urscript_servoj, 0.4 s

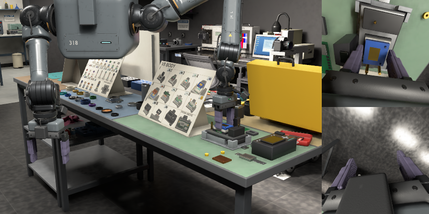R joints 25 -9 -30 83 15 -110 17, 511 -10 957, 0 0 -100, 0 -100 0, 94. L joints 7 122 -83 130 -13 -8 -38, 88 530 951, 0 0 -100, 72 -69 0, 54. Torso joints 681. Base. Camera 1501 492 1393, -96 -15 -26, -15 99 -2
servoj([0.4376, -0.1559, -0.5237, 1.4561, 0.2652, -1.9219, 0.2880]) # right
rq_move(0) # right
servoj([0.1252, 2.1235, -1.4492, 2.2679, -0.2294, -0.1313, -0.6696]) # left
rq_move(109) # left
set_torso([0.681])
set_base([0.000, 0.000, 0.0000])

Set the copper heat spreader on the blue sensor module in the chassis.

servoj([0.1348, 2.2374, -1.4074, 2.3300, -0.2616, -0.0712, -0.6422]) # left
set_base([0.000, 0.000, 0.0001])
